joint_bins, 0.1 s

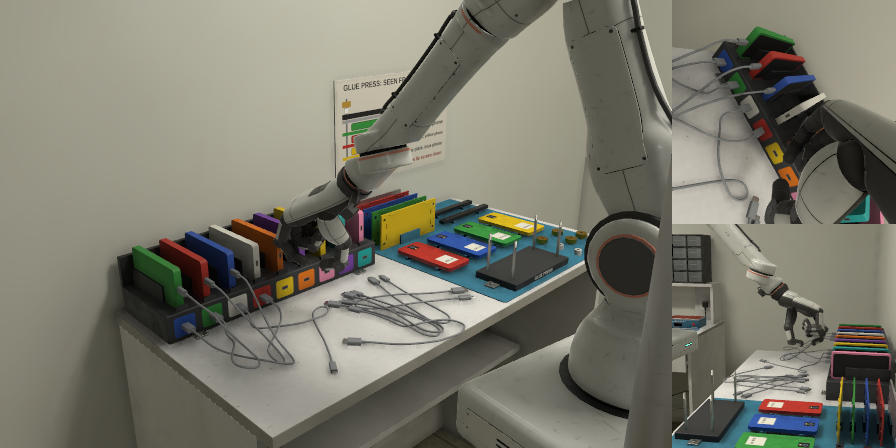R joints -10 15 123 -88 -6 66, 631 122 92, 18 -16 -97, 84 55 6, 11, tips 24 44 154, 25 91 157, 9 62 105, -14 57 94, -30 56 85. Torso joints 518. Base. Camera -317 684 572, 79 -51 -34, -55 -84 -2

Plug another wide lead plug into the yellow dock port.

127 128 129 161 139 119 21 128 128 128 128 128 128 128 128 128 128 128 128 128 128 128 128 128 128 128
